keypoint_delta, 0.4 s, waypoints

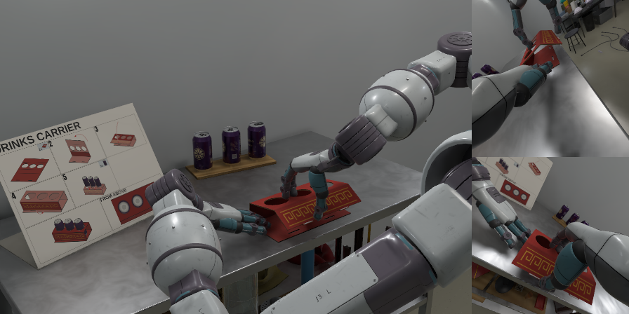R 149 649 1299, -9 99 13, -58 -16 80, 85, tips 21 9 153, 30 116 154, 6 114 154. L -37 757 1249, 8 99 10, -74 13 -66, 35, tips 73 -128 92, 38 -177 119, 6 -190 126. Base. Camera 1530, -1 37 93, 100 2 0

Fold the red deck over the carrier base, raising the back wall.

R490498510502494500518509479t500516500i499500500m500502500 L504513506497497490476508472i500500500m501530524 B500500500
